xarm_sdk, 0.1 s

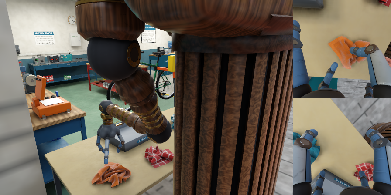R 462 -669 175, 0 0 -100, 0 100 0, 195, tips 0 -110 179, 109 0 179, 0 109 179, -109 0 179. L 618 -24 134, -1 0 -100, -64 -77 0, 60, tips 0 46 179, 146 0 157, 0 -34 179, -146 0 157. Base. Camera -329 498 789, 72 -63 -29, -66 -75 -3
right.set_servo_cartesian([462.0, -669.0, 174.8, 179.9, -0.1, 179.9])
right.set_gripper_position(850)
right.move_thumb(0.0, -109.6, 178.9)
right.move_index(109.4, 0.0, 179.0)
right.move_middle(0.0, 109.4, 179.0)
right.move_ring(-109.4, 0.0, 179.0)
left.set_servo_cartesian([618.1, -24.3, 134.1, 180.0, 0.4, -39.9])
left.set_gripper_position(263)
left.move_thumb(0.0, 46.0, 179.3)
left.move_index(145.8, 0.0, 157.3)
left.move_middle(0.0, -34.0, 179.4)
left.move_ring(-146.2, 0.0, 157.3)
base.move(0.0, 0.0, 0.0)

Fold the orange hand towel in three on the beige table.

right.set_servo_cartesian([462.2, -669.2, 174.6, 179.9, -0.1, 179.9])
left.set_servo_cartesian([622.0, -24.3, 128.3, 179.8, 0.1, -43.9])
left.set_gripper_position(204)
left.move_thumb(0.0, 33.1, 178.3)
left.move_index(145.9, 0.0, 157.2)
left.move_middle(0.0, -31.8, 178.5)
left.move_ring(-146.4, 0.0, 157.7)
base.move(-0.1, 0.0, 0.0)
